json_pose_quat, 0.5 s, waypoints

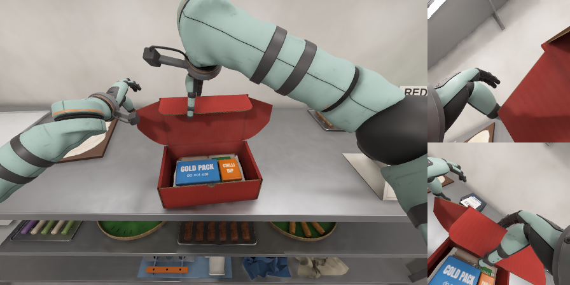R 605 53 1095, 8 17 -98, 100 -2 8, 76, tips 14 -7 104, 18 80 105, 3 83 105. L 693 226 1060, 70 -18 -69, -71 -15 -69, 69, tips 13 2 104, 17 -80 105, 3 -79 105. Base. Head 0 24. Camera 215 3 1282, 79 0 -62, 0 -100 0
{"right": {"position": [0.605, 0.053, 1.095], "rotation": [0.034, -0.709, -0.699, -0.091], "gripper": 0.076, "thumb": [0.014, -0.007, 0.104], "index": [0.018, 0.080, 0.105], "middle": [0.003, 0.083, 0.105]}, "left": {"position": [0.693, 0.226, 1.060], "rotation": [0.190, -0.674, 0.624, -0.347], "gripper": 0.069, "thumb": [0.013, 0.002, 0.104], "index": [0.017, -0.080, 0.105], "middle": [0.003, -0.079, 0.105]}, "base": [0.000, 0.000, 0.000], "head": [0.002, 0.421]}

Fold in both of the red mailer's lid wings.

{"right": {"position": [0.609, -0.057, 1.148], "rotation": [-0.056, -0.711, -0.671, -0.203], "gripper": 0.074, "thumb": [0.013, -0.004, 0.104], "index": [0.018, 0.083, 0.106], "middle": [0.003, 0.082, 0.105]}, "left": {"position": [0.693, 0.224, 1.060], "rotation": [0.191, -0.674, 0.624, -0.346], "index": [0.018, -0.081, 0.105]}}
